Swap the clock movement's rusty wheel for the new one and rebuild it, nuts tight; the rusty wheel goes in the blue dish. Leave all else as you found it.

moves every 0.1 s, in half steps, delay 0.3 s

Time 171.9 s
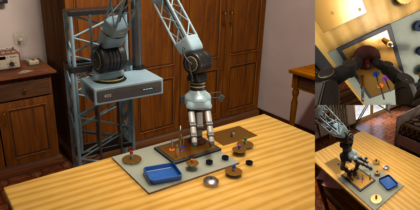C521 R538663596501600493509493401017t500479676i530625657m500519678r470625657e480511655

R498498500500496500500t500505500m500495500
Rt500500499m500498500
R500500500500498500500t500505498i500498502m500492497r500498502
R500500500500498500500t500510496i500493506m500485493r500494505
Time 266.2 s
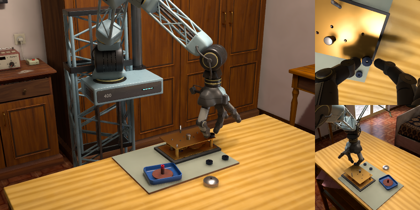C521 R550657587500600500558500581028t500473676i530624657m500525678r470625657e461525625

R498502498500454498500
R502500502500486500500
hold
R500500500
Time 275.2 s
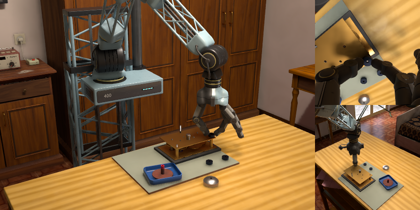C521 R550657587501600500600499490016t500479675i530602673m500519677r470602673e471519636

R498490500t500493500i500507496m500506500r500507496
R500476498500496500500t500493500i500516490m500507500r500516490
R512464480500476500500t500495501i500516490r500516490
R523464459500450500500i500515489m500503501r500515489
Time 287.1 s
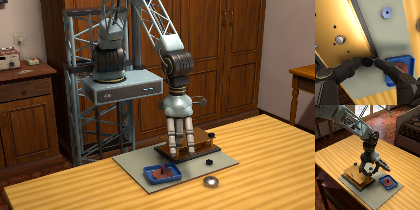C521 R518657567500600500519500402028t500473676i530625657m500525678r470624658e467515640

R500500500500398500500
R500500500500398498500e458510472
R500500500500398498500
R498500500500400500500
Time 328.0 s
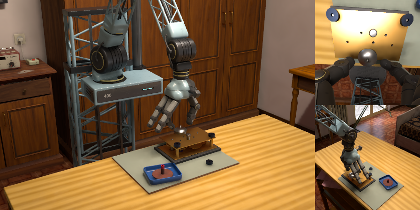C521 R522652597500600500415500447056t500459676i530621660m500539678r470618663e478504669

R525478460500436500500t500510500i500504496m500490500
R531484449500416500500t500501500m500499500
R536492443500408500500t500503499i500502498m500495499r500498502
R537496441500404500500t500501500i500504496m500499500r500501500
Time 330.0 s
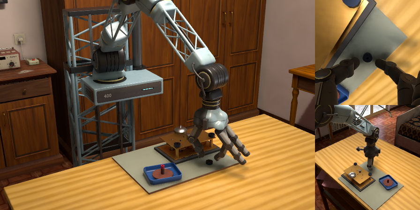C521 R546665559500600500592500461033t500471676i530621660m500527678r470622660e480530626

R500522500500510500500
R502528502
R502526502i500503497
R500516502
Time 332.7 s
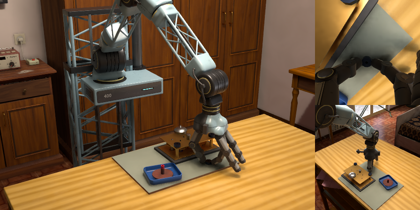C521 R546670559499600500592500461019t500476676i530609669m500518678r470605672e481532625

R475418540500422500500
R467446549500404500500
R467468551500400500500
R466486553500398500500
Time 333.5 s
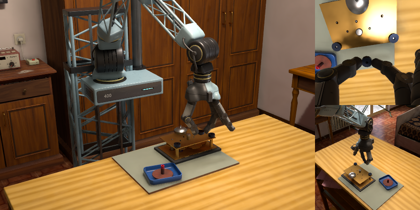C521 R538646571500600499590500543019t500476676i530607671m500519678r470603673e464517636

R467498551500398500500
R467500551500398500500
R466502553500398500500
R467504551500400500500
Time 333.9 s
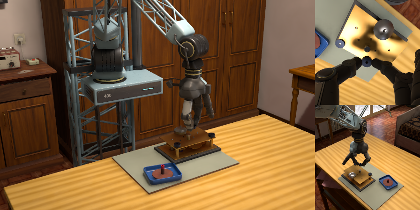C521 R532646582500600499539501592019t500476676i530607671m500519678r470603673e453513639

R470508546500410500500
R478510535500432500500
R489508518502464500500
hold
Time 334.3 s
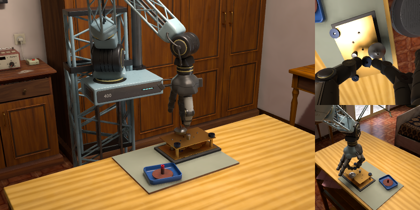C521 R525647592500600499470501595019t500476676i530607671m500519678r470603673e443511641

hold
hold
R498504502
R496510501
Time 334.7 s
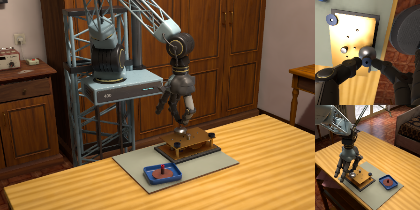C521 R522648597500600500441500581019t500476676i530607671m500519678r470603673e438511640

R496514501
R498514500
R500514500
R500512500
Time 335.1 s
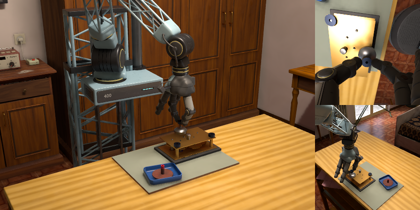C521 R521649597500600500442500581019t500476676i530607671m500519678r470603673e439512640

hold
Rt500506498i500499501m500488495
Rm500487495
Ri500500499
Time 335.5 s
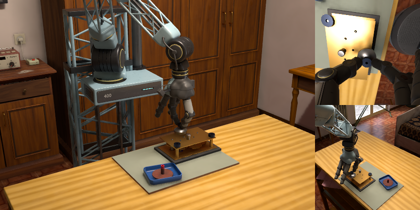C521 R521652597500600500442500581018t500478675i530607671m500519678r470603673e439513638

Ri500501499
R502502500500522500500
R504500501500562500500t500507498m500486494
R504500501500592502500
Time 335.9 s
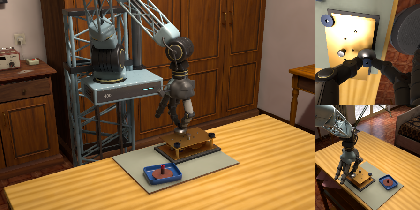C521 R521652597500600500442500581018t500478675i530605672m500519678r470603673e439513639

R504500501502604502500
R502500498502604500500
R502500498502604500500
R502500498500602500500
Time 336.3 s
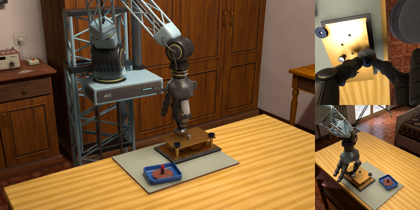C521 R521652597500600500482500598017t500478675i530603673m500519678r470603673e445509644

R502500498500602500500
R502500498500604500500e527492519
R500500498502604500500
R500500498502604500500
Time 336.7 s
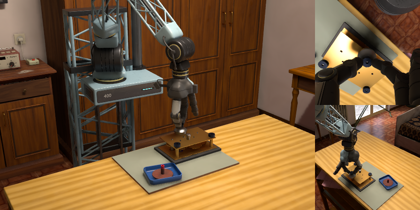C521 R522652597500600500543500590017t500478675i530603673m500519678r470603673e450507648

R500500498502602500500
R500502498502600502500
R500502498500598502500
R500500500500598500500
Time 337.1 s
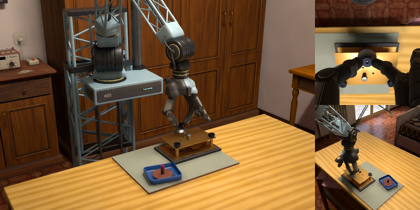C521 R522651597500600500592500540017t500478675i530603673m500519678r470603673e456506652

R498500500500598500500
R498502500500596500500
R500502500500596500500
R498500500500598500500
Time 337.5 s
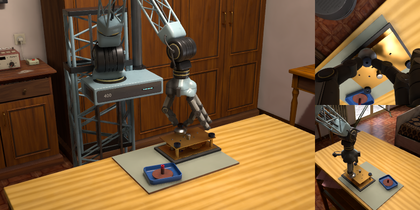C521 R522651597500600500596500472017t500478675i530603673m500518678r470603673e461505656

R498500500502598500500
R500502502502598500500
R498502502500598500500
R500500502500598502500
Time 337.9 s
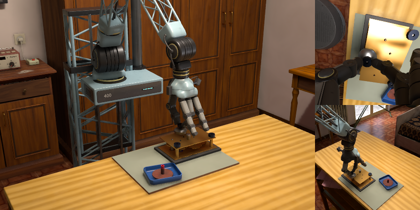C521 R522651597500600500550500413017t500478675i530603673m500518678r470603673e467504661

R500500502500596502500e516500511
R500502502500596500500
R500500502500596500500
R500500502500598500500
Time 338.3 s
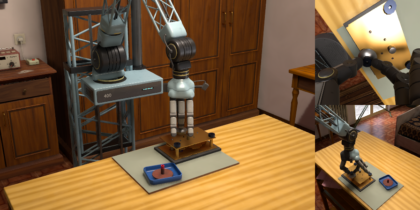C521 R522651597500600500492500400017t500478675i530603673m500519678r470603673e470504663

R500502502500598500500
R499500504500598500500
R502502502500596500500
R502502502502596502500
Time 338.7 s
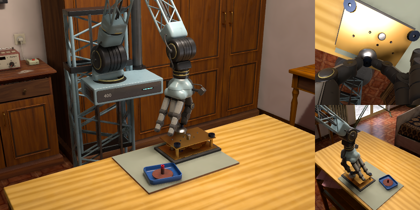C521 R522651597500600500432500427017t500478675i530603673m500519678r470603673e473504666

R502500502502594500500
R502502502500564500500
hold
R502500502500504502500
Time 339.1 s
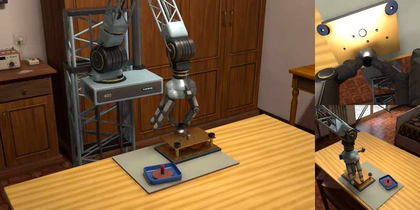C521 R522651597500600500401500486017t500478675i530603673m500519678r470603673e477504669

hold
hold
hold
R502502502500496500500t500503499i500503498m500492497r500503498
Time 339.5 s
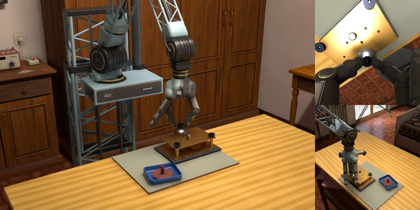C521 R522651597500600500401500515017t500478675i530603673m500519678r470603673e480504670

Rt500501500i500501500m500499500r500501500
R502500502500494500500t500499500m500501500
R502500500500488500500
R502502500500458500500t500499500i500501500m500500499r500501500
R500504500500426500500t500498500m500500499
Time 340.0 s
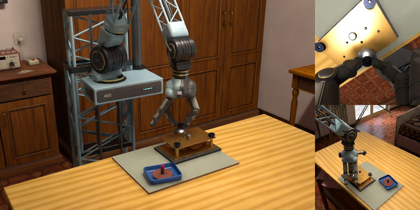C521 R522651597500600500401500514019t500478675i530603673m500520678r470603673e480504670

R498504500500406500500t500496500i500502499m500503500r500502499
R500502500500402498500
R500500500500402498500t500497500m500502500
R500500500500402500500t500499500i500508494r500508494
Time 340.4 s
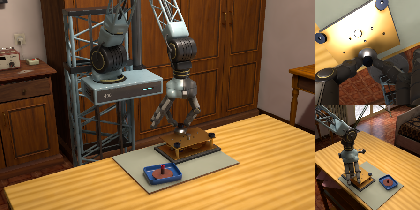C521 R522651597500600500401499488022t500477675i530605673m500522678r470605672e478504669

R500500500500402500500i500512491r500512491
R500500500500402500500i500509493r500509493
R498500500500404500500i500516488r500515488
R500500500500404500500
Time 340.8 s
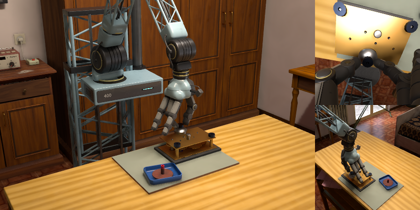C521 R522652597500600500430500428028t500473675i530606671m500524678r470607671e474504666

R500500500500404500500i500510492r500511491
R500500500500402500500i500508493r500508494
R498500500500402500500i500505496r500507494
R500500500500402500500r500505496
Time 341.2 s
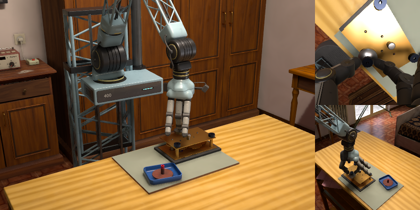C521 R522652597500600500491500400028t500473675i530618663m500524678r470616664e470504663

R500500500500404500500
R500500500500404500500r500501499
R500500500500404500500
R500500500500402498500
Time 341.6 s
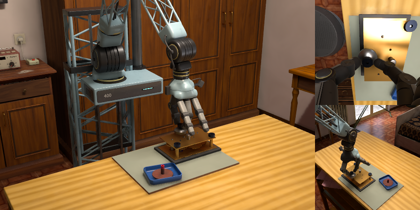C521 R522652597500600500563500422028t500473675i530624657m500524678r470624658e465504659

R498498500500404498500
R498498500500404500500
R500500500500402500500e472508477
R502500500500400500500
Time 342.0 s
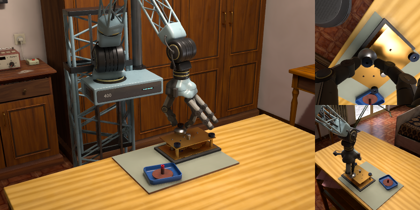C521 R522652597500600500596500471028t500473675i530625657m500524678r470625657e462505656

R500500500500400500500
R500498500498400500500
R500500500498398498500
R498500500500398498500
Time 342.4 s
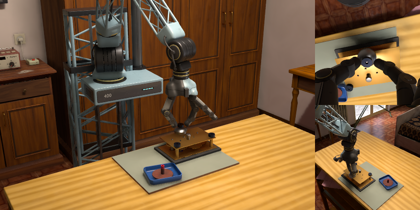C521 R522652597500600500589500546028t500473675i530625657m500524678r470625657e455506651

R498500500500400500500
R500500498500428500500
R500500500500466500500
hold
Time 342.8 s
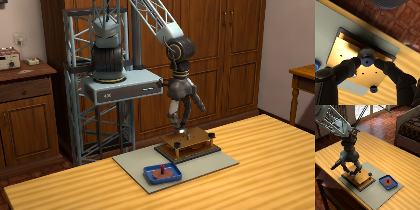C521 R522652597500600500546500589028t500473675i530625657m500524678r470625657e450508648

R502500502500500500500
hold
R500500500t500501500m500498500
R498502498500502500500t500504500m500496500
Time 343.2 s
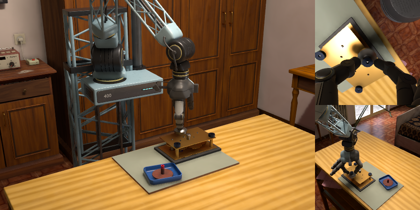C521 R522652597500600500514500599028t500473675i530625657m500524678r470625657e447509645

R498502500500504500500m500496500
R500502500500504500500t500504500m500496500
R500500500500504500500t500504500m500496500
R500500500500504500500t500501500m500499500
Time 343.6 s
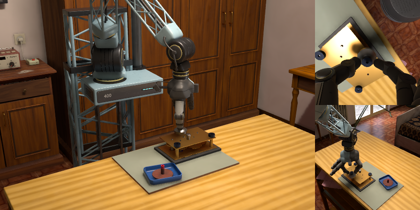C521 R522652597500600500515500599026t500474675i530625657m500523678r470625657e447509645

R500500500500514500500t500503499i500498502m500494498r500497502
R500500500500548500500t500506498i500493506m500489496r500493506
R500500500500582500500t500507497m500487495r500493506
R500500500500600500500t500508497i500492506m500487495r500492506
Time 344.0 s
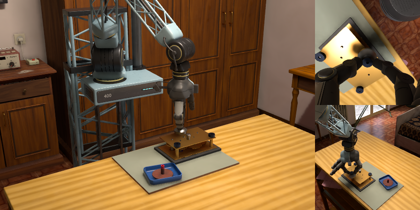C521 R522652597500600500518500598021t500477676i530625657m500521678r470625657e448509645

R500500500502602500500i500492506r500492506
R500500500502602500500i500492506r500492506
R500500500502602500500i500492505r500492505
R500498500500602502500i500492505r500492505
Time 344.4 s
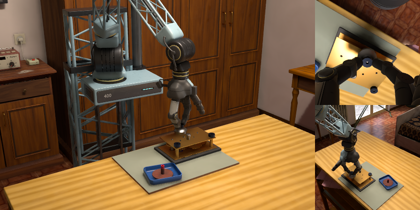C521 R522652597500600500560500580018t500478675i530618663m500519677r470617663e452507649

R500500500500602502500i500492505r500492505
R500500500500600500500i500492505r500492505
R500500500500598500500e518496513
R500500500502596500500
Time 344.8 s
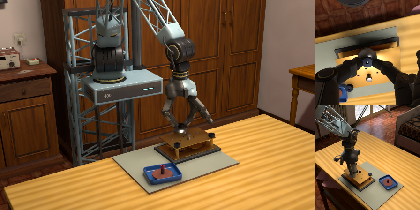C521 R522652597500600500598500521018t500478675i530607670m500519677r470607670e458506653

R500500500502598500500
R500498500500598500500
R500498502500596502500
R502500502500596500500
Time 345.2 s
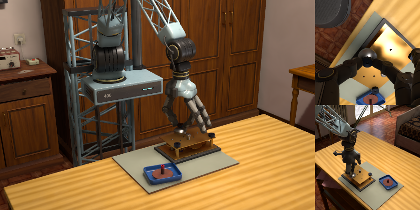C521 R522652597500600500589500454018t500478675i530600674m500519677r470600675e462505657

R502500500500596500500
R500500500500598500500
R500500500502598500500
R500500500500598500500
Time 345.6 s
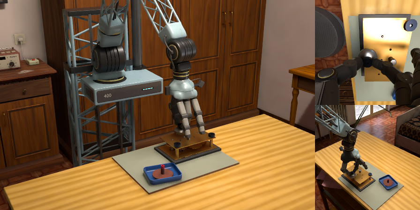C521 R522652597500600500540500408018t500478675i530600675m500519677r470599675e467504660

R502500502500596500500
R502498502500596502500
R500500500500596500500
R500500500500598500500
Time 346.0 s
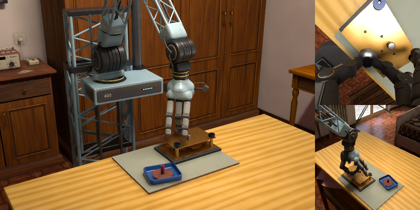C521 R522652597500600500465500406018t500478675i530600675m500519677r470599675e472504664

R500500500500598500500e516502511
R502500500500596500500
R502500500500596500500
R502498500500596500500
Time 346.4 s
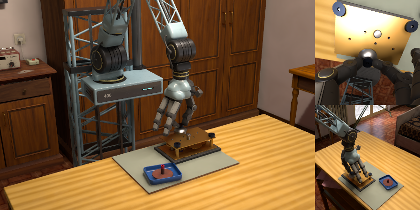C521 R522652597500600500419500442018t500478675i530600675m500520677r470599675e475504667

R502500500500598500500
R500500500500596500500
R500500500500570500500
R500500500500534500500
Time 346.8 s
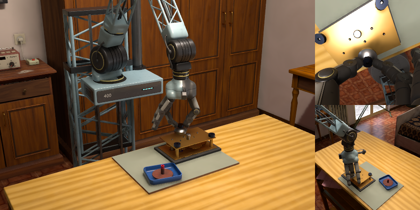C521 R522652597500600500400500505018t500478675i530600675m500520677r470599675e479504669

R500498500
hold
hold
R500500500500498500500t500505499m500491498
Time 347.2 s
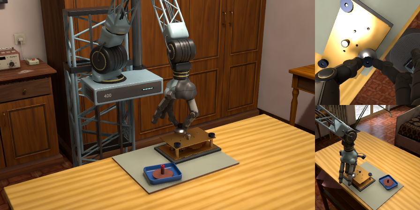C521 R522652597500600500414500552018t500478675i530600675m500520677r470599675e483505672

R500500500500496500500t500501500m500498500
R500498500t500499500m500501500
R500498500500490500500
R500500500500460500500t500499499m500501499
R500502500500426500500t500499500
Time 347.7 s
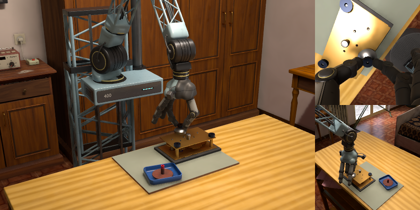C521 R522652597500600500414500551019t500478675i530600675m500520678r470599675e482505672

R498502500500406500500t500498500m500501500
R498500500500402500500m500501500
R500500500500402500500t500498500
R500500500500404500500t500499500
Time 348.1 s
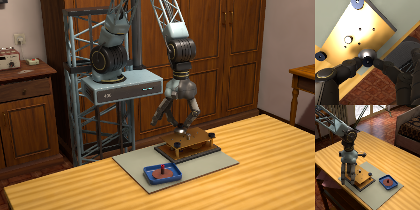C521 R522652597500600500404500527023t500477675i530600675m500522678r470599675e481505671

R500500500500404500500i500510494m500501500r500510494
R500500500500404500500t500499500i500514491r500515491
R500500500500402500500i500514491r500515490
R500500500500402500500i500513490r500512491
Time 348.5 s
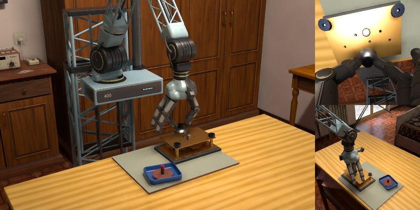C521 R522652597500600500412500453025t500475675i530600675m500523678r470599675e476504667

R500500500500402500500i500512491
R498500500500404500500i500509492r500507494
R498500500500404500500i500506495
R500500500500404498500r500506495
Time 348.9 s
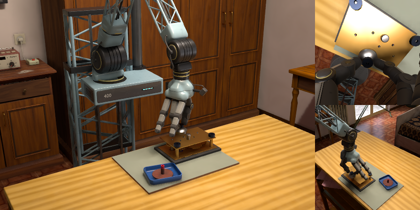C521 R522652597500600500454500411027t500474675i530615665m500524678r470613667e473504664

R500498500500402498500
R500500500500402500500
R498500500500402500500
R500500502500404500500r500505496
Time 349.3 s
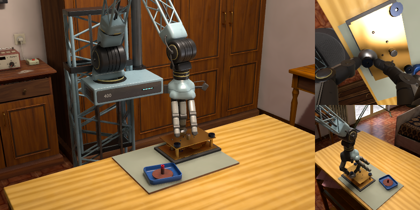C521 R522652597500600500528500404027t500474675i530625657m500524678r470615665e467504661

R500498500500404500500
R500500500500404500500r500505496
R500500500500402500500r500505495
R498500500500402500500r500504496e470506476
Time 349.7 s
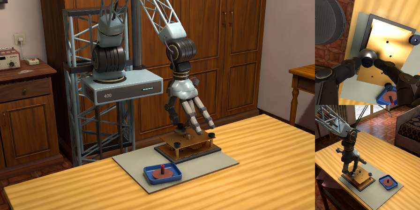C521 R522652597500600500582500443027t500474675i530625657m500524678r470618663e463505658

R500498500500402498500r500504496
R500500498500402498500
R500500500498400498500
R500500500498400500500
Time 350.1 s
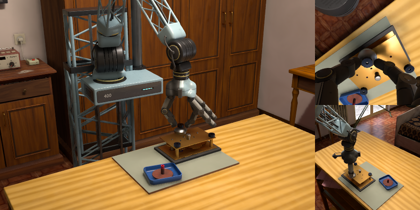C521 R522652597499600500600501499027t500474675i530625657m500524678r470620661e459505655

R500498500498400500500
R500500500500398500500
R500500500500398500500
R500500500500398500500
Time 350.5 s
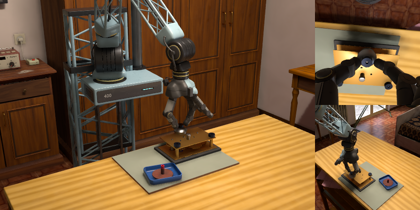C521 R522652597500600500577500563027t500474675i530625657m500524678r470621661e454507650

R500500500498400498500
R500500500500410498500
R498500500500446500500
R500500500500480500500
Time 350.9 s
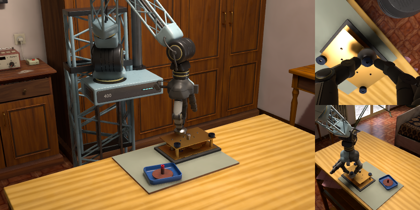C521 R522652597500600500517500599027t500474675i530625657m500524678r470621661e448509645

hold
R500500500
hold
hold
